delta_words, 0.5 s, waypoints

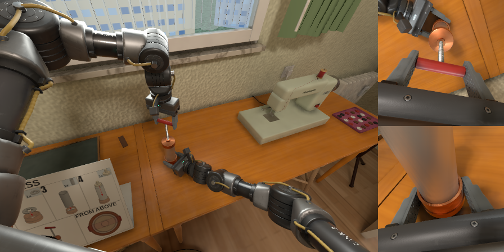R -95 683 438, -72 37 59, 63 0 77, 64. L -93 433 438, 0 100 0, -93 0 36, 69. Base. Camera 1461, 0 71 70, 100 0 0

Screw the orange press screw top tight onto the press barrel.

R right 0 tipaway 0 close 14 L right 3 away 1 cw 6 close 6 B500500500
